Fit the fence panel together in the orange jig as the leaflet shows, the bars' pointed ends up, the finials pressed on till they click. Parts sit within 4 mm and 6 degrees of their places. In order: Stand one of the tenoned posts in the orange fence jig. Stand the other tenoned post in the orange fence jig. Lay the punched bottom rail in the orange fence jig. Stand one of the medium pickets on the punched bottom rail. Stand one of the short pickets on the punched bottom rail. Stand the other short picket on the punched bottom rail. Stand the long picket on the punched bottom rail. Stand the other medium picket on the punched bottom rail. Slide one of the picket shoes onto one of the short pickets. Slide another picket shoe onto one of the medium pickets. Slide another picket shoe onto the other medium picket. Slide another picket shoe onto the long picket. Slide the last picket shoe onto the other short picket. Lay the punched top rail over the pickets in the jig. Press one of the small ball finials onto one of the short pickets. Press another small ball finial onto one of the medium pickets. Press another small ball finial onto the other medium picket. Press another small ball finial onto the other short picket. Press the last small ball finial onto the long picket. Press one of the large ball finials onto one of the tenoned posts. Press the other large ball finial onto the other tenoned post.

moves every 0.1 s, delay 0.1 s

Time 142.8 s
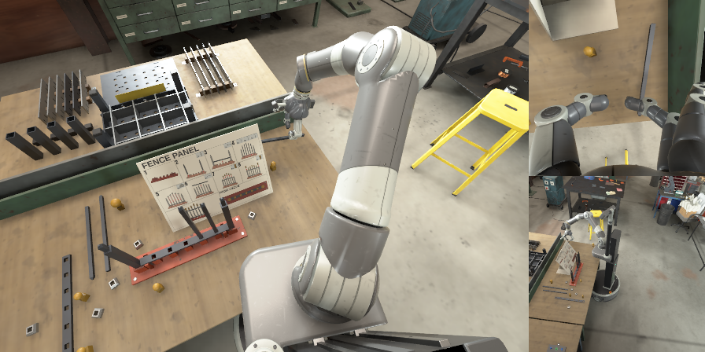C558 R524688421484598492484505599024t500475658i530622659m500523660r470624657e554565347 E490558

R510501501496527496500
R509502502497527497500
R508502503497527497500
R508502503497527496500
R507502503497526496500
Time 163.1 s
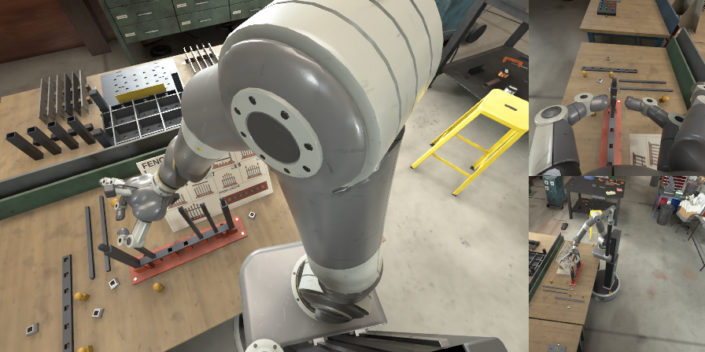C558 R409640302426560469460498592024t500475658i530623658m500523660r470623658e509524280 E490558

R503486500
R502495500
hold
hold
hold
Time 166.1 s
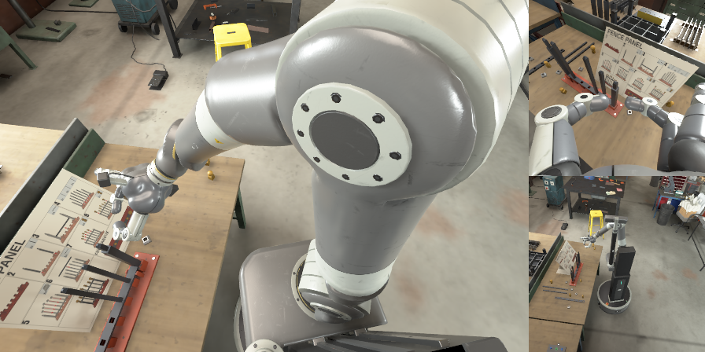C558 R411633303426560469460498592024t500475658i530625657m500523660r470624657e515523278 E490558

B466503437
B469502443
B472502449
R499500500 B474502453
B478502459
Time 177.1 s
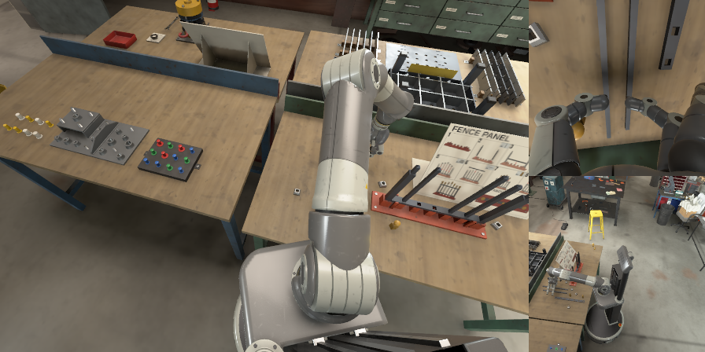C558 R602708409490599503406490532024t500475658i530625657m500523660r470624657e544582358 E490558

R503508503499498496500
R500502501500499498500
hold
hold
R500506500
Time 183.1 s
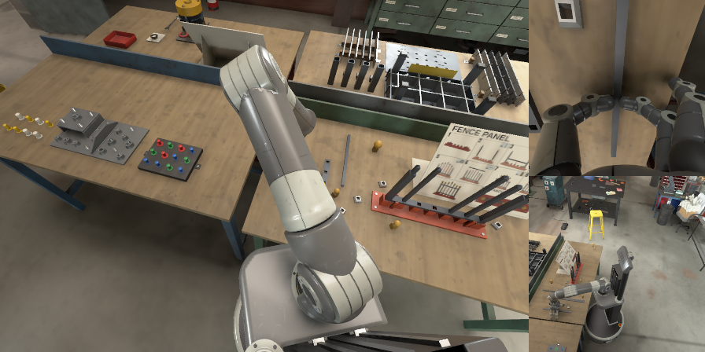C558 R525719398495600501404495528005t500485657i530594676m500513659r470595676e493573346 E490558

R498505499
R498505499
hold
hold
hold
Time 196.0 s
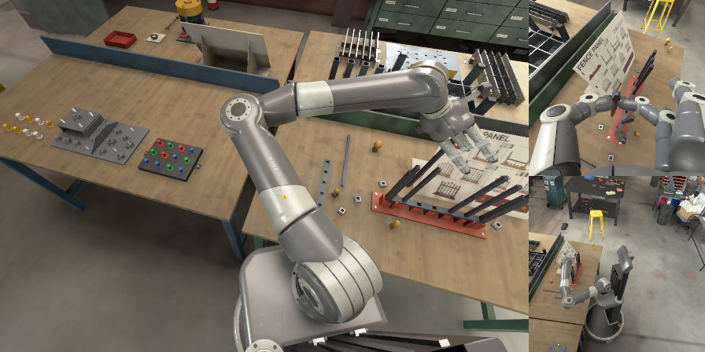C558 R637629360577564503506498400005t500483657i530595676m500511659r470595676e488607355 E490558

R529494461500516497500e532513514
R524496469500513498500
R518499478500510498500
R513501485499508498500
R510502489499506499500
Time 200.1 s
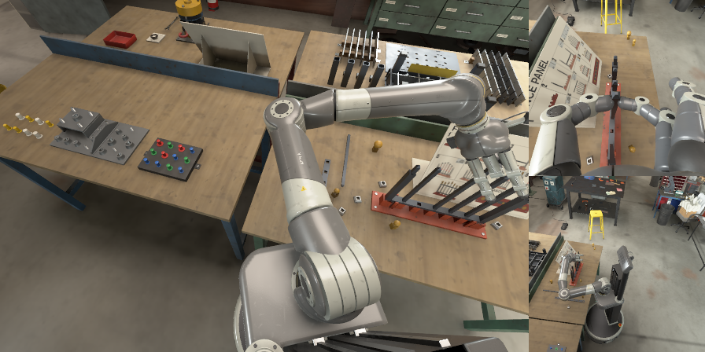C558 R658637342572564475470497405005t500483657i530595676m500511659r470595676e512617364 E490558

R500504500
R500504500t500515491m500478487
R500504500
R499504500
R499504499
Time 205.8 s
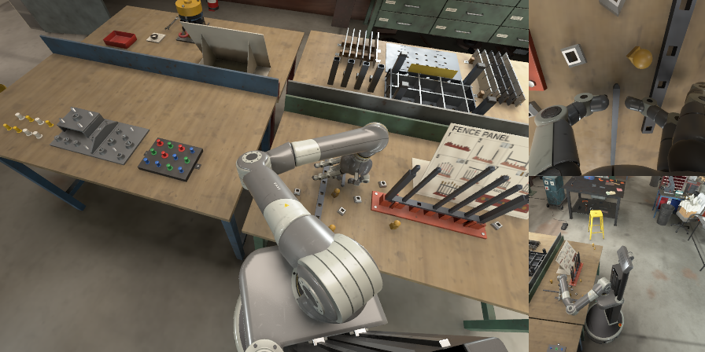C558 R582718378495600501404495528024t500475658i530622659m500523660r470625657e491654350 E490558

R500512500
R500507499
hold
hold
Rt500504501i500503497m500495500
hold
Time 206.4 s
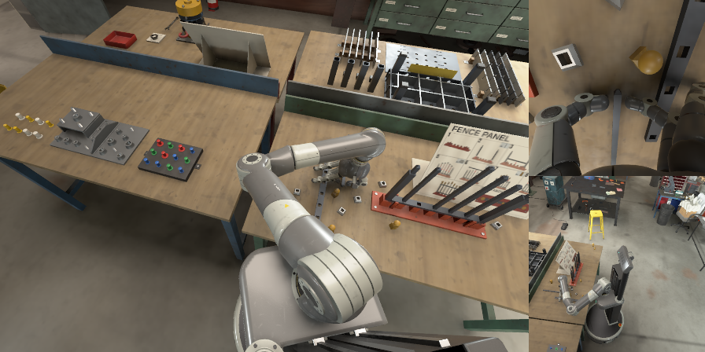C558 R582722378495600502404495528024t500476657i530622659m500523660r470625657e491655349 E490558

Rm500495500
Rt500503501i500503497m500495500
Rm500495500
Rt500502501m500495500
Rt500503501m500501500
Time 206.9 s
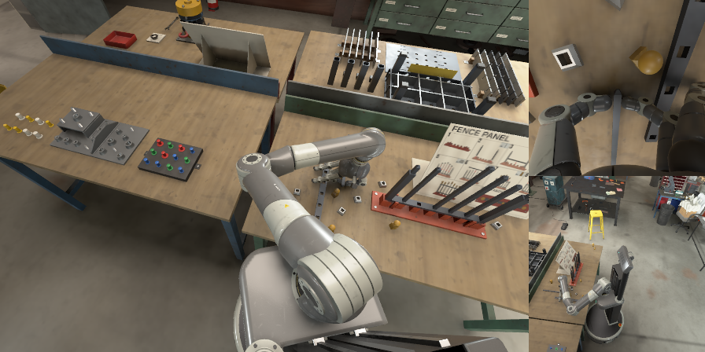C558 R582722378495600502404495528012t500480657i530621660m500516660r470625657e491655349 E490558

Rt500503501m500502500
Rt500501500m500495498
Rt500506496i500501499m500485492r500496503
Rt500511493i500497503m500477486r500493506
R499501500t500513492i500493505m500477485r500492507
Rt500513493i500492506m500477486r500492506
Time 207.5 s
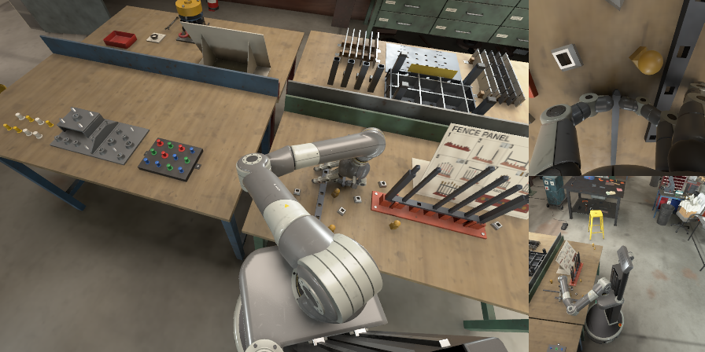C558 R582723378495600502404495528006t500483656i530619662m500512659r470621660e491656349 E490558

Ri500492505r500492506
Rt500513493i500492505r500492506
Ri500492505r500492505
Ri500492505r500492505
R501495500499500500500i500492505r500495503
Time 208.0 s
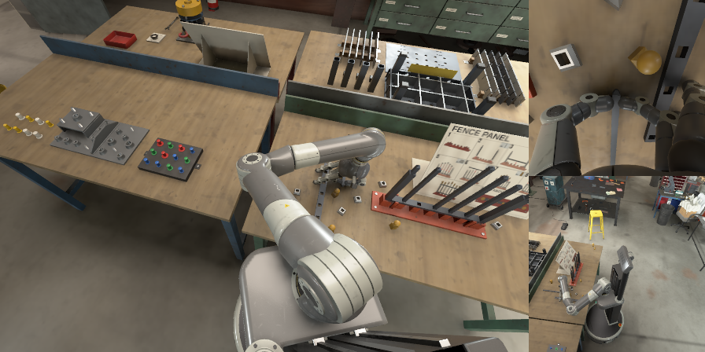C558 R582722378494600502404494528005t500483656i530611667m500512659r470612668e491655349 E490558

R501485500i500492505r500492505
R501472501498500500500i500492505r500493504
R501459502496500500500i500494503
R501451502493500501500
R501446502491500502500r500497501e508453515
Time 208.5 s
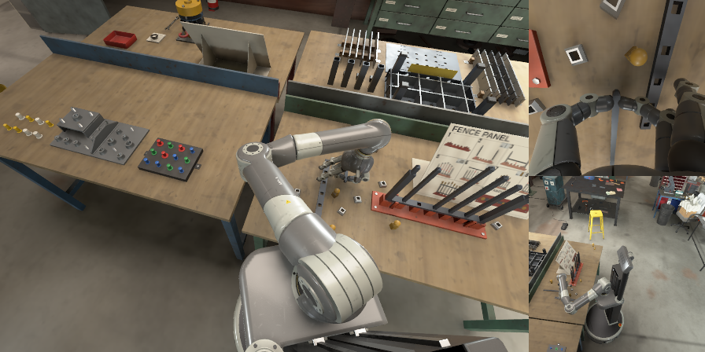C558 R582711378494600499404494528005t500483657i530601674m500512659r470602673e491645353 E490558

R501444503490500503500i500497501r500497501e513453514
R502445503488500504500i500496501r500496501e516458512
R502446502486500504500r500496502e520455511
R502447502484500505500
R501451502482500506500
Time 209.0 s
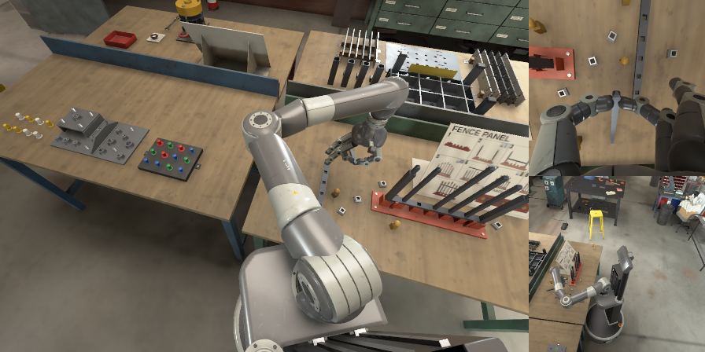C558 R582682379488597479404495529005t500483657i530595676m500512659r470597675e498620360 E490558

R501458503482500505500
R502465502482500505500
R501469501482500506500
R502469502485500504500
R502467502491500502500
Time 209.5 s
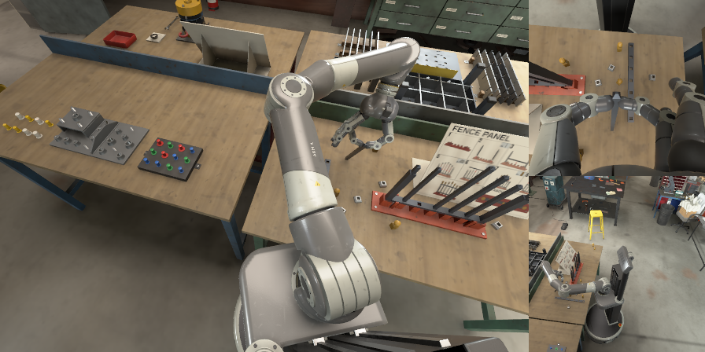C558 R583660379479583448405495530005t500483657i530594676m500512659r470595676e514596362 E490558

R506470500496498502500
R516479499498494501500
R529488499498489500500
R538493499498485500500
R541494497497483500500
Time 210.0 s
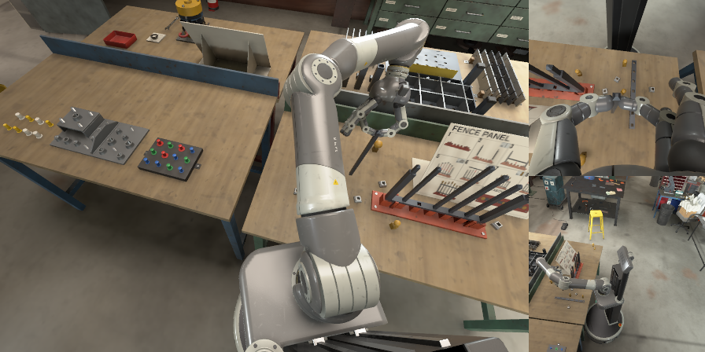C558 R590647379483576438402496522005t500483657i530594676m500512659r470595676e525585360 E490558

R541495494497482500500
R539496492498482499500
R536495489498481499500
R534494487498481499500
R532494486498481498500
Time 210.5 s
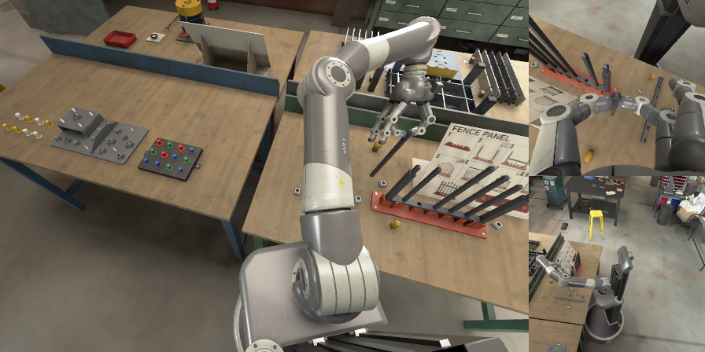C558 R612645375504573432401495489005t500483657i530594676m500512659r470595676e531588361 E490558

R530494485498482498500
R528494484498482498500
R526493484499481498500
R524493484499481497500
R521493484498481497500
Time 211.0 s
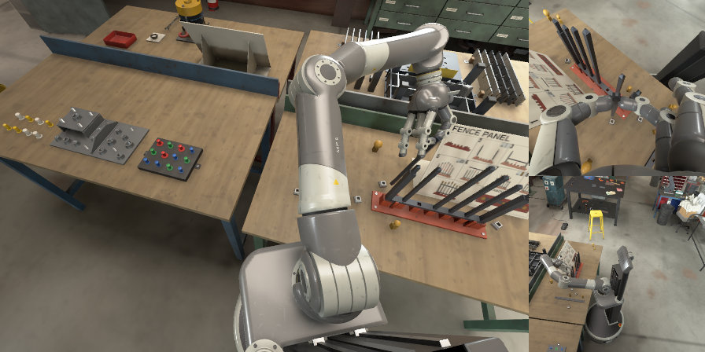C558 R629642367529570435410496456005t500483657i530594676m500512659r470595676e525586360 E490558

R519494485498481497500
R517493484499482497500e478484491
R515492483499482497500e478481489
R511492481499481497500
R507493480499481497500
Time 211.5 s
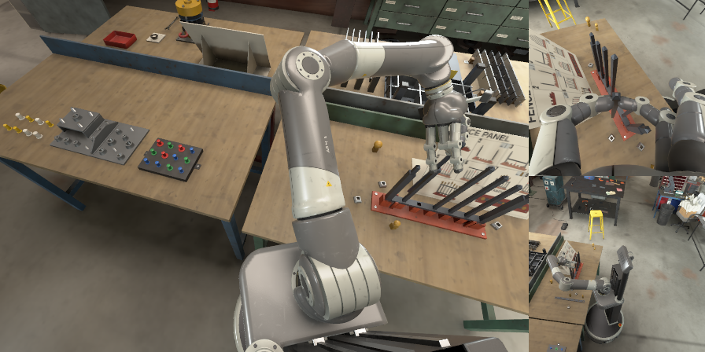C558 R641639358552566446430497429005t500483657i530594676m500512659r470595676e515579356 E490558

R503493477499482497500
R500492474499482497500
R497493476499484497500
R496496481500488498500
R496499487500491498500
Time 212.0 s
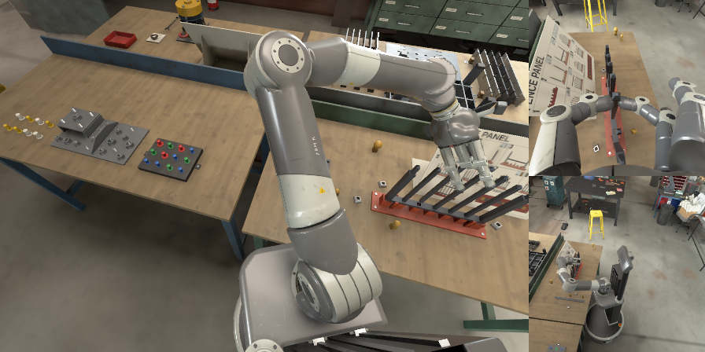C558 R643635346570562466458498409005t500483657i530594676m500512659r470595676e502567346 E490558

R498500490499493499500
R498501493499495499500
R499504496500496499500
R500505500
R500503500500499500500
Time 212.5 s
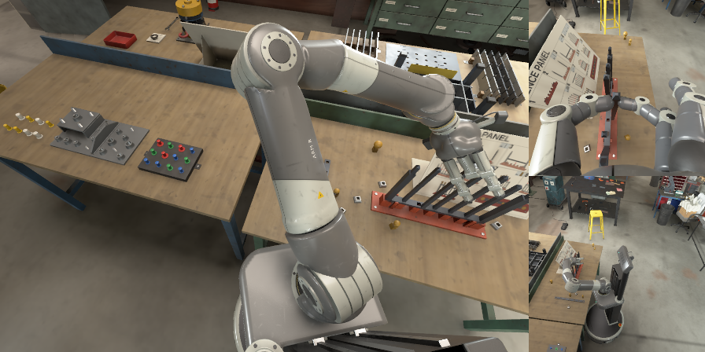C558 R643636342575561475470498405005t500483657i530594676m500512659r470595676e499561341 E490558

R500501500500499500500
hold
hold
hold
R500499501
R500500503
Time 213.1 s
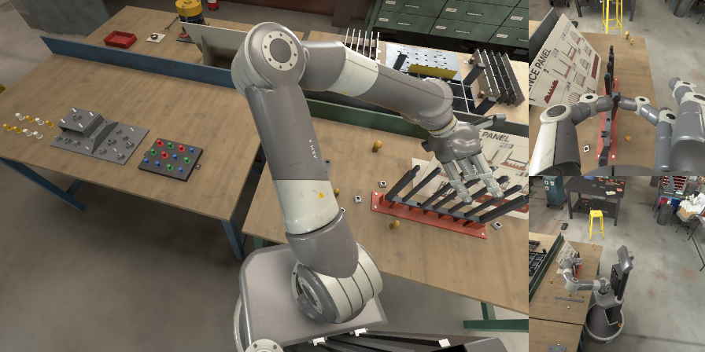C558 R643637342576561476471498404005t500483657i530594676m500512659r470595676e499561341 E490558

R500501505
R500501505
R500500505
R500500505
R500500505
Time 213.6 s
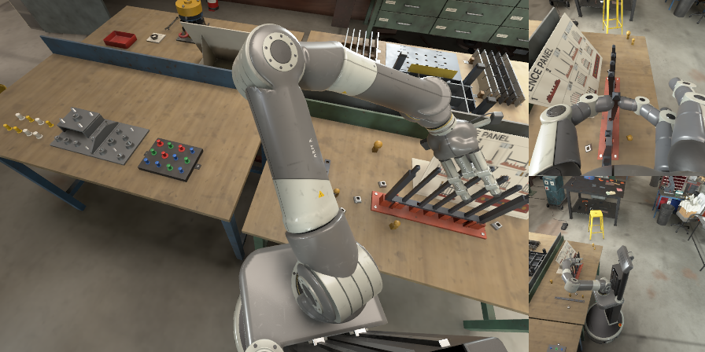C558 R643638344576561476471498404005t500483657i530594676m500512659r470595676e499563342 E490558

R500501505
R500501503
R500502501
R500503500
R500503500
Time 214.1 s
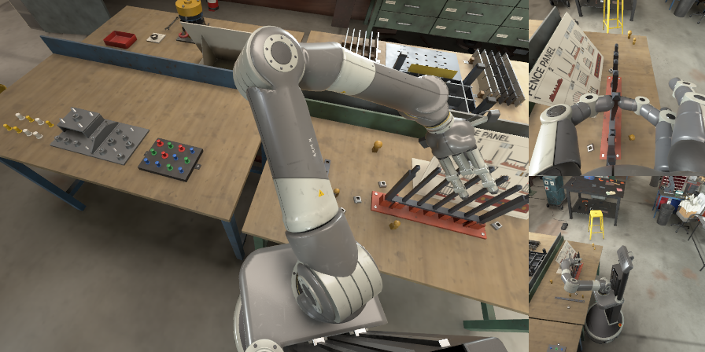C558 R643639346576561476471498404005t500483657i530594676m500512659r470595676e499564343 E490558

R499503500
R499503500
R500502500
R502502500
R503502501500500501500
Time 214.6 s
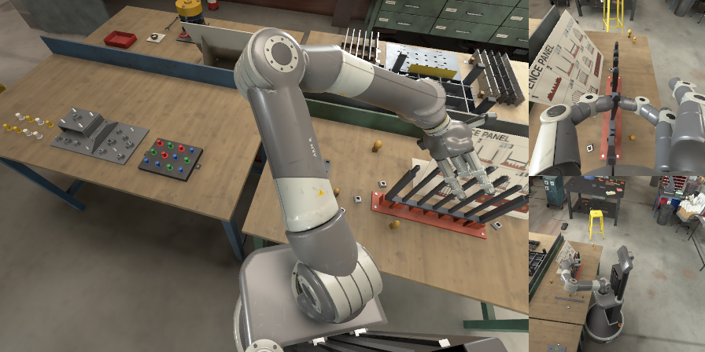C558 R643641346576561476471498404005t500483657i530594676m500512659r470595676e500565344 E490558

R502502500
R502502500500500501500
R502502500500501502500
R502502500
R501503500
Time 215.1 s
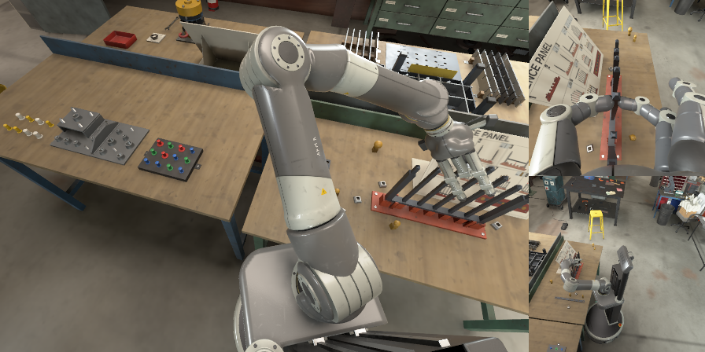C558 R645643346574562475471497404005t500483657i530594676m500512659r470595676e503564345 E490558

R500504500
R500505500
R500505500e502499500
R500504500
R499504500
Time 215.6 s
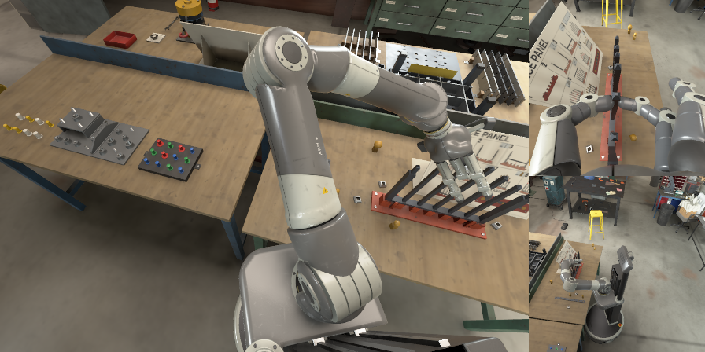C558 R645646346574563475470497405005t500483657i530594676m500512659r470595676e504565346 E490558

R499505500
R499505500
R500504500
R500504500
R500504500
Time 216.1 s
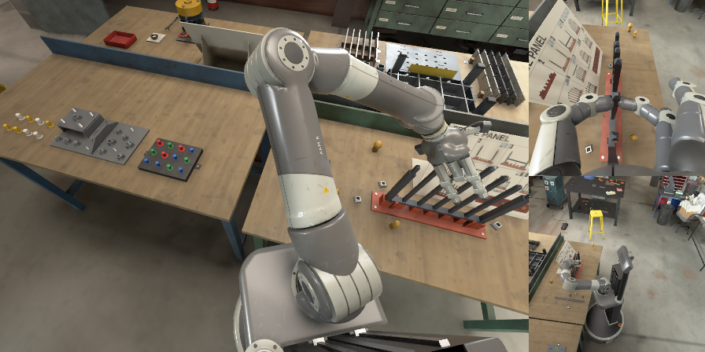C558 R645649346574563475470497405005t500483657i530594676m500512659r470595676e504566347 E490558

R500504499
R499505499
R499505500
R500504500
R500503500
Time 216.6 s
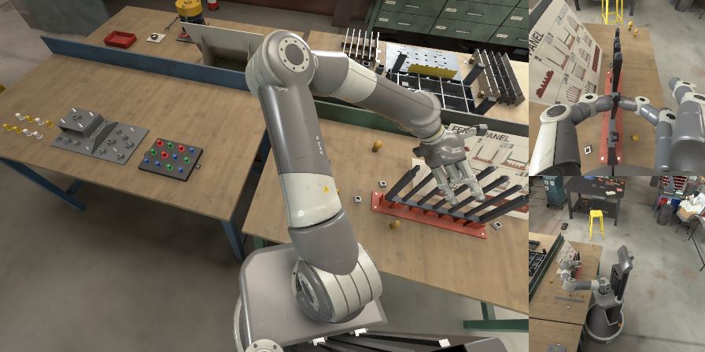C558 R645652346574563475470497405005t500483657i530594676m500512659r470595676e505568348 E490558

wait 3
Rt500510494m500483490
Rt500504498m500493497
Rt500499500m500501500
Rt500498500m500502500
Rt500497500m500503500
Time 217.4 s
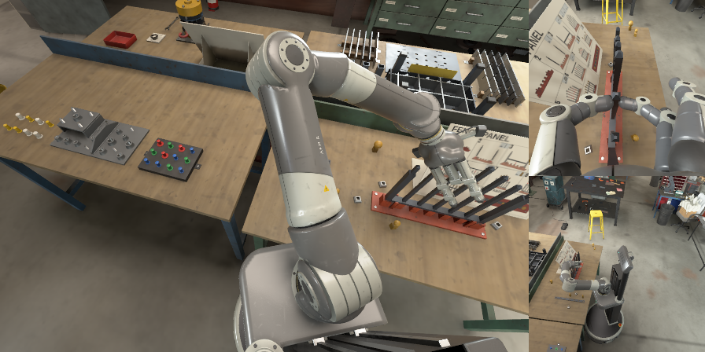C558 R645652346574563475470497405008t500482657i530594676m500513660r470595676e505568348 E490558

Rt500496500m500503500
Rt500491502i500513493m500509500r500514492
R498495500499498500500t500492501i500520489m500509500r500517491
R494487501497496499500t500490502m500512500r500522486
R488476503494493499500i500517489m500508500r500516489
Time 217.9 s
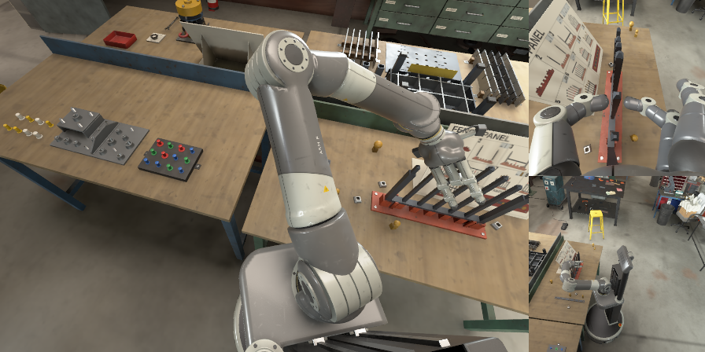C558 R644651346575562476472496404025t500474658i530609669m500522660r470609669e504568347 E490558

R482466506490489498500t500496500r500511491
R477461509486485498500i500509493r500507494
R472461512483482498500r500503497
R471470516482480497500i500503497r500505496e465492470
R471486518481479497500e469498476
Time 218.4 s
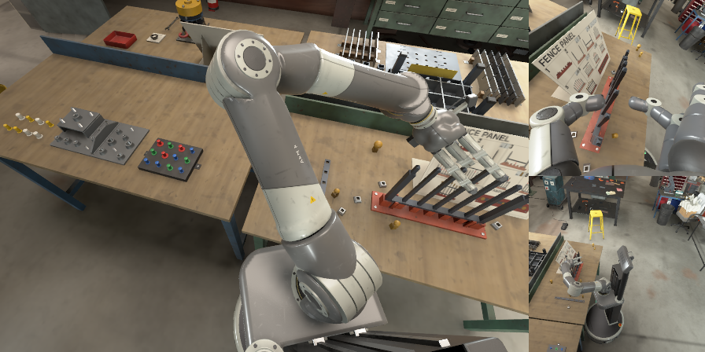C558 R633632352582555484499473404037t500469658i530623658m500529660r470620661e489562336 E490558

R472505521481479497500i500501499e473506485
R473521523481479498500e477513493
R474531523481479499500e481516497
R476533521482479499500e485514498
R477534518482479500500e488511498
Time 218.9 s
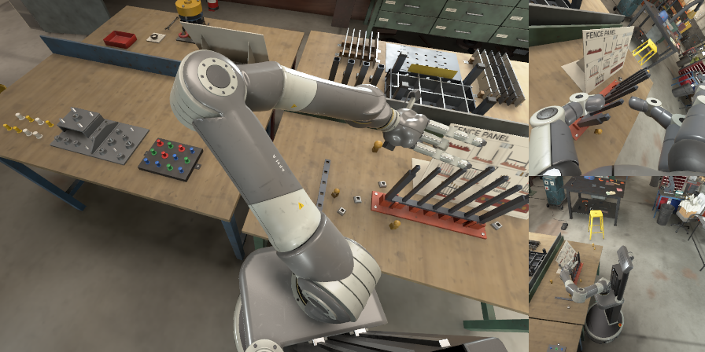C558 R618639364587549500533441426037t500469658i530625657m500529660r470625657e475565328 E490558

R478534517482478501500
R479533515482478501500
R481532512482478502500
R481533510483478503500
R482533510483478503500
